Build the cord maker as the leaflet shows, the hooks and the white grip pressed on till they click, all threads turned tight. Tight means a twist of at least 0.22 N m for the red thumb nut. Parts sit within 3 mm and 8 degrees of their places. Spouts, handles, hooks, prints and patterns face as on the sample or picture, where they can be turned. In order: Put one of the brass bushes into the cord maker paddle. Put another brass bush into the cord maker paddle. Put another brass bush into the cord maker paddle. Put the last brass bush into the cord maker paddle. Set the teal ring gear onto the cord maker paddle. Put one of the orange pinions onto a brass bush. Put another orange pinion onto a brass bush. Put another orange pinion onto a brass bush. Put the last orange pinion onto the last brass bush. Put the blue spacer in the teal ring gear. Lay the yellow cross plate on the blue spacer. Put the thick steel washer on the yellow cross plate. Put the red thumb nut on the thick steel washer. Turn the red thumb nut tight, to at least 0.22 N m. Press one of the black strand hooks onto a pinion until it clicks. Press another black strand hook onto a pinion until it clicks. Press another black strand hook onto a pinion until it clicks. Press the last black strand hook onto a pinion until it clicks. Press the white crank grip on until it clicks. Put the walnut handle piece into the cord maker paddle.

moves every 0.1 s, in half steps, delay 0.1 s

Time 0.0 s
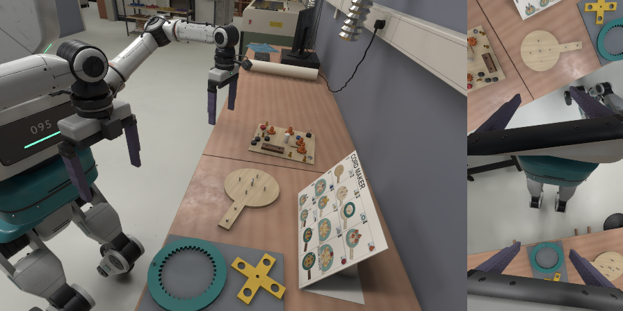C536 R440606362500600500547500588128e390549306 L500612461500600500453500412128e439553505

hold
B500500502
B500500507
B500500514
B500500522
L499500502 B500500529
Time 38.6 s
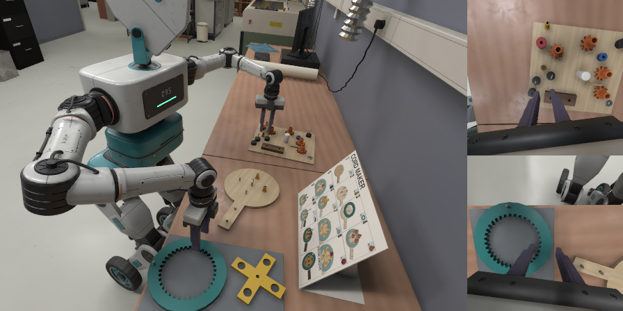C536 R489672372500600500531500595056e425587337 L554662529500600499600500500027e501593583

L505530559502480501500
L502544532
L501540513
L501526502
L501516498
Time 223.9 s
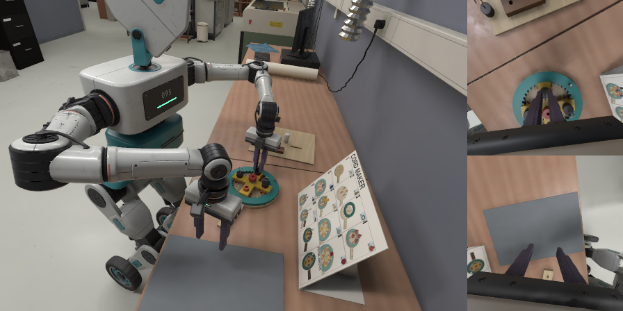C536 R497651356500600500412500547060e424575339 L540668456500600500588500453014e535592531

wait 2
L500492500
L500480500
L500462500
L499452502500496500504
L501450504500484500500
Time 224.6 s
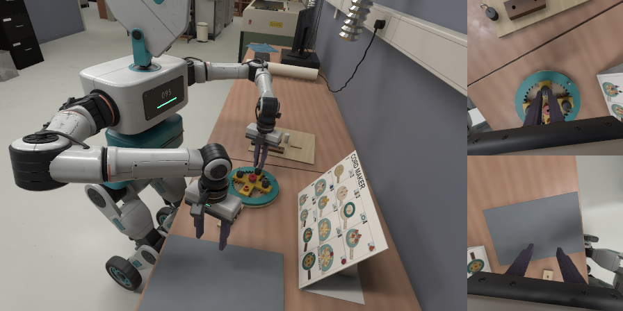C536 R497651356500600500412500547060e424575339 L540663457500600500588500453014e535590531

L499456510500472500500
L501466521500466500500
L500476533500464500500
L501488544500462500500
L501498552500464500500
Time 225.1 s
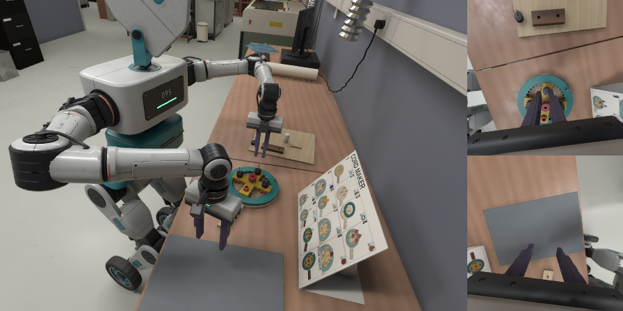C536 R497651356500600500412500547060e424575339 L540653461500600500597499476018e534586536

L502504556502464501500
L503504559502464501500
L504504557500464500500
L502504556500464500500e476500554
L501504558499464502500e472496551
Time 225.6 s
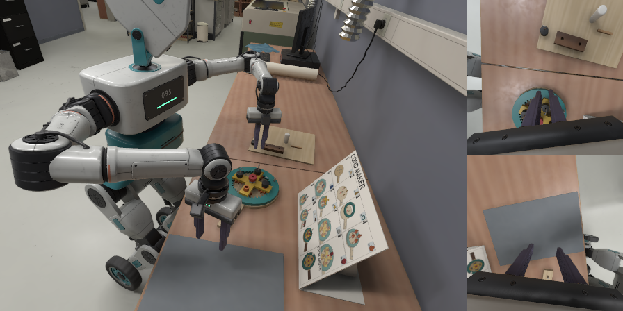C536 R497651356500600500412500547060e424575339 L541654477501600500599499514018e529587550

L502502556500464500500e470500550
Re502498501 L502502556502464501500
L501502558502464501500
L501504558500464500500
L501506558500464500500
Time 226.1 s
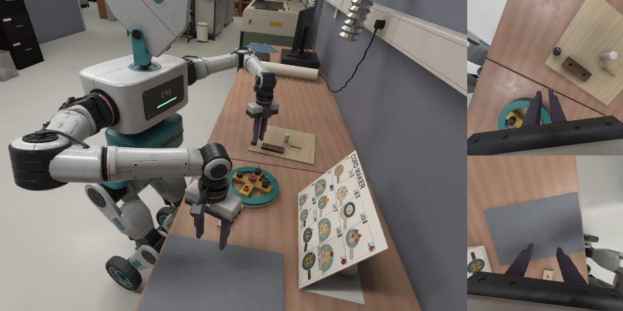C536 R497651356500600500412500547060e424574339 L541654493500600500589500547018e521587564

L502504556500464500500
L502502556502464501500
L502502556502464501500
L502504556500464500500
L501504558500464500500
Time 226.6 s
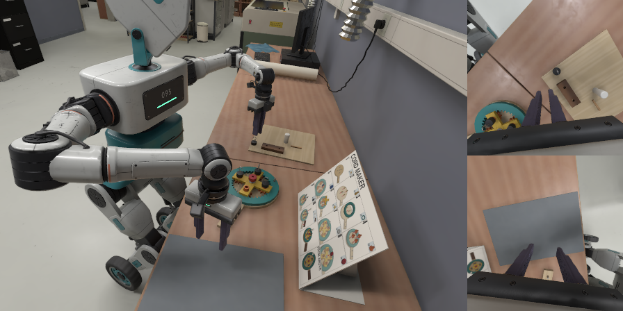C536 R497651356500600500412500547060e424575339 L541655507500600500570500571018e511590576

L502504556500464500500
L501510550502464501500
L502520542502466501500
L501534529500480500500
L501544519500494500500
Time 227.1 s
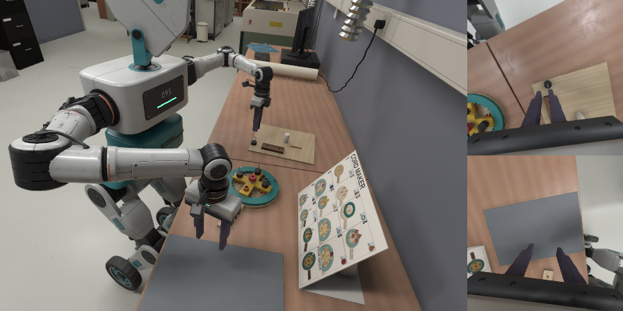C536 R497651356500600500412500547060e424575339 L542659522500600500541500591018e500593584

L501538511
L501526504
L500516500
hold
L501502498
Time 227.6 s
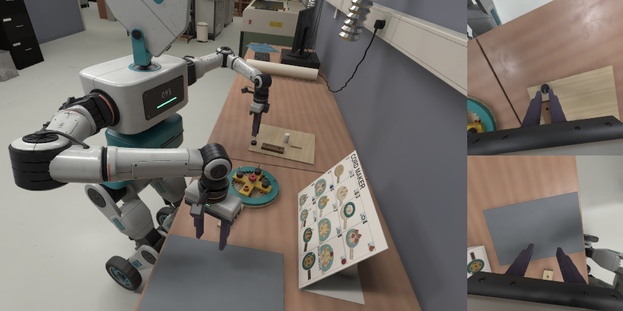C536 R497651356500600500412500547060e424575339 L542667524500600500540500592018e498594585

hold
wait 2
L500508500
L500518500
L500528500
L500532500
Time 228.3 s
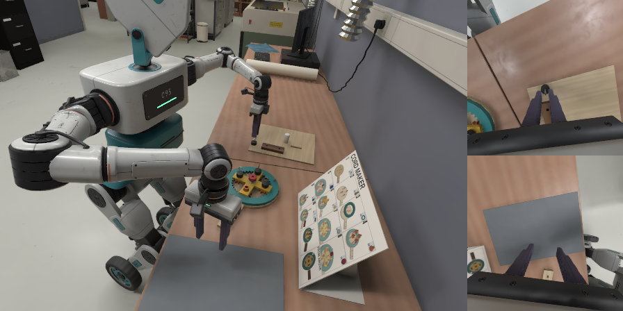C536 R497651356500600500412500547060e424575339 L542669524500600500540500592018e499594585

L500534500
L502530499
L500520500
L500510500
hold
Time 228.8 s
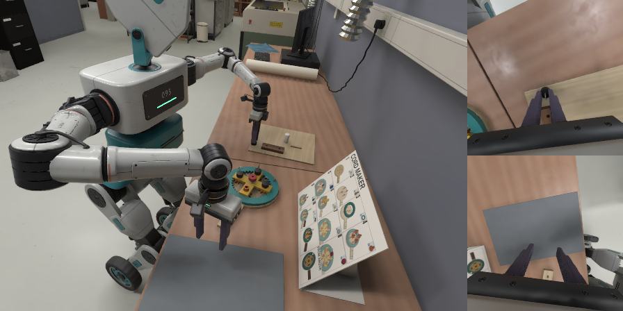C536 R497651356500600500412500547060e424575339 L542676523500600500540500592018e500594584

hold
L500500500500498500482
hold
L500500500500500500500
hold
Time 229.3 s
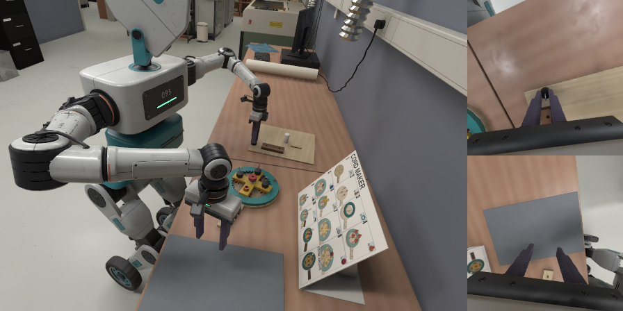C536 R497651356500600500412500547060e424575339 L542677523500600500539500592018e500595584

hold
hold
hold
hold
L500490500
L500476500500502500500
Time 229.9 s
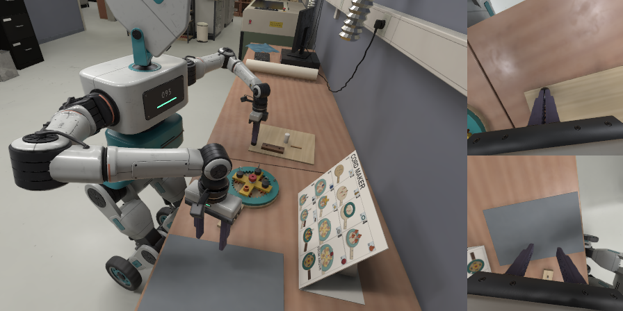C536 R497651356500600500412500547060e424575339 L542677523500600500540500592003e500595584

L500454500500510500500
L501434498500520500500
L498422485500528500500
L494424469500534500500
L491440448502536501500
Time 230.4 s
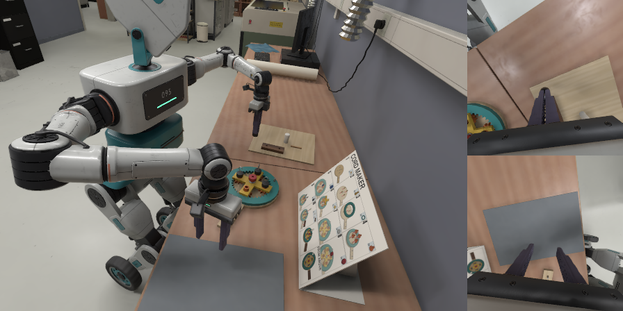C536 R497651356500600500412500547060e424575339 L542661521501600500554500584003e499594584

L488460429501536502500
L486480410499536502500e564480446
L485494401500534500500
L484500397500534500500
L482502394498534501500
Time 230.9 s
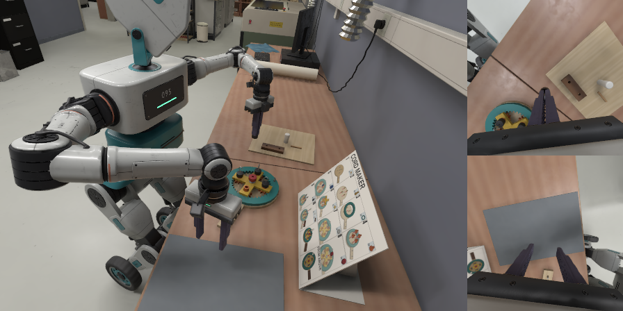C536 R497651356500600500412500547060e424575339 L539653502500600501577499564003e514589572

L482500394498532501500
L482500396498532499500e552482412
L484500397498534499500
L484500397498534499500
L484500397498532499500
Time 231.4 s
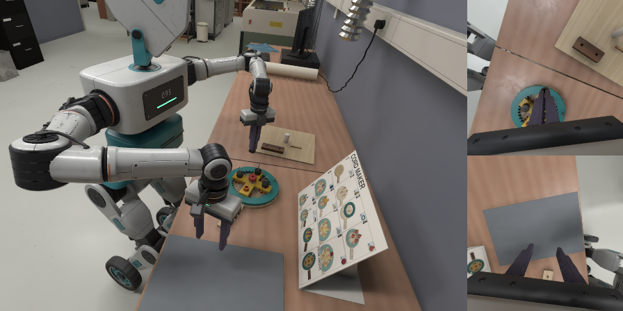C536 R497651356500600500412500547060e424575339 L533653471500600501594500533003e530585548

L484500397498532499500
L484500397498532499500
L484502397498534499500
L484508405498534499500
L486518418498530499500
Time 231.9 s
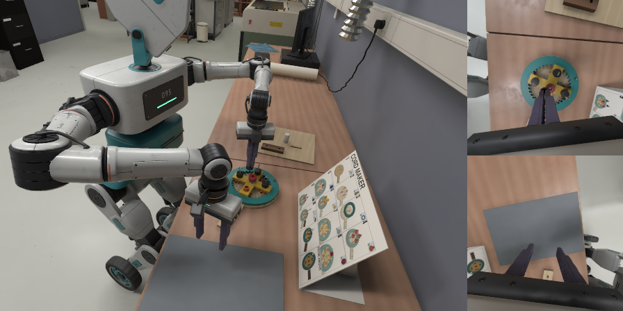C536 R497651356500600500412500547060e424575339 L529654443500600501600500503003e536585520

L492536444498518499500
L495548470
L499544489e499512487
L501528498e500504500
L502514501e501506504
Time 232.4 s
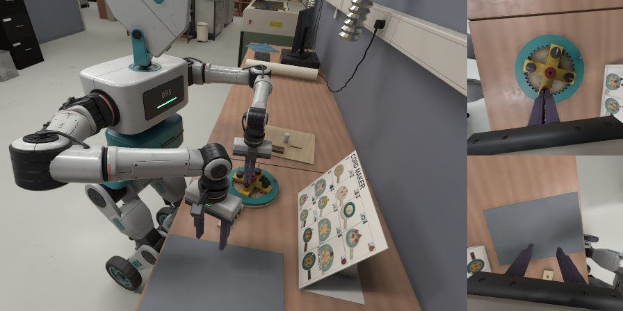C536 R497651356500600500412500547060e424575339 L527664432500600500600500492003e535589506

L499508502
hold
hold
hold
hold
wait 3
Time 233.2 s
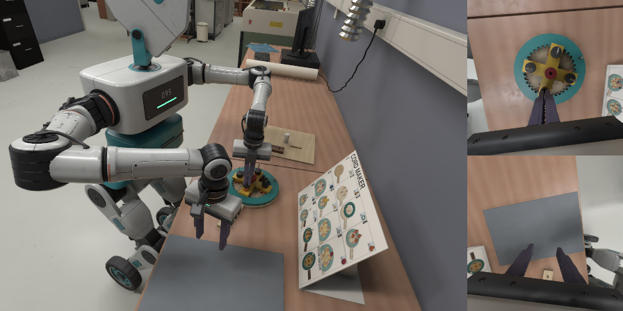C536 R497651356500600500412500547060e424575339 L527665432500600500600500492003e536590506

L501502498
L501506498500502500500
L500508500500514500500
L500508500500526500500
L500506500500534500500
L500506500500536500500
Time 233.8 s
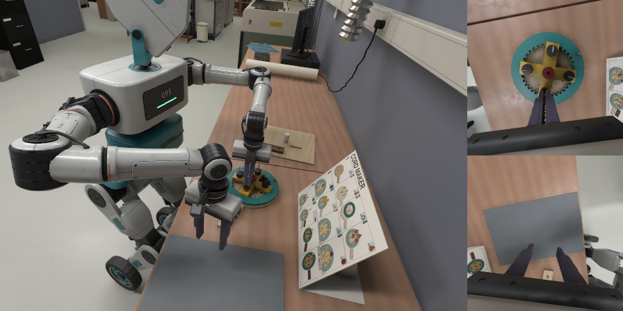C536 R497651356500600500412500547060e424575339 L527667432500600500598500479003e536591506

L500504500500538500500
L500502500500536500500
L500502500500522500500
hold
L500500500
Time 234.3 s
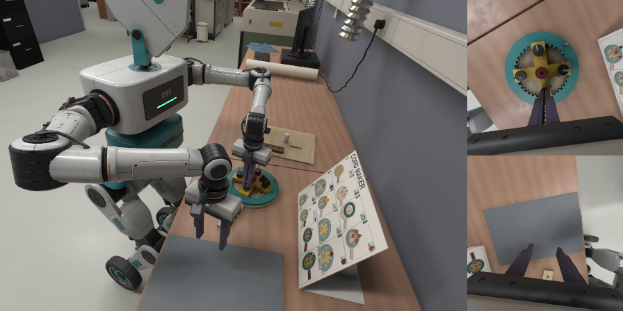C536 R497651356500600500412500547060e424575339 L527667432500600500588500453003e536592506

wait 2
L500504500
L500508500
L500512500
L500516500
L500522500
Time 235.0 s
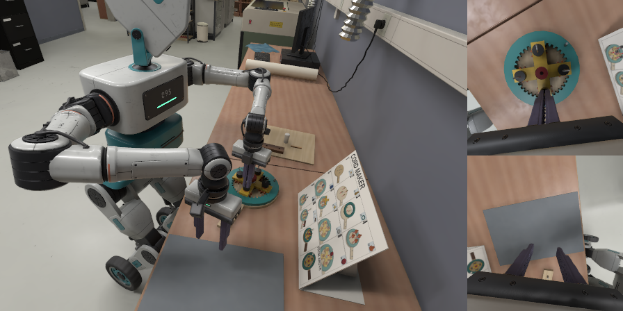C536 R497651356500600500412500547060e424575339 L527668432500600500588500453003e536592506

L499528502
L499534502
L499538502
L499540502
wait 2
L499528502
